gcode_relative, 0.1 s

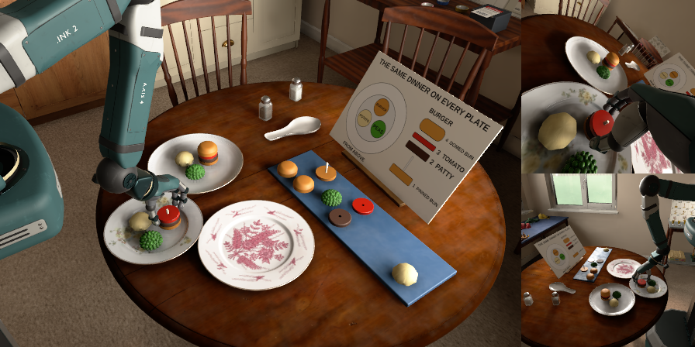R 363 126 46, 0 0 -100, 94 34 0, 57, tips 15 10 125, 24 81 126, 7 82 125. Base. Camera 115 -616 817, 43 62 -65, 82 -57 0

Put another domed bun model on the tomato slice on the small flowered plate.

G91 G1 X0.0 Y0.0 Z0.0 A0.0 B0.0 C0.0 S59.5
M100 (middle) 0.0 -1.4 0.0
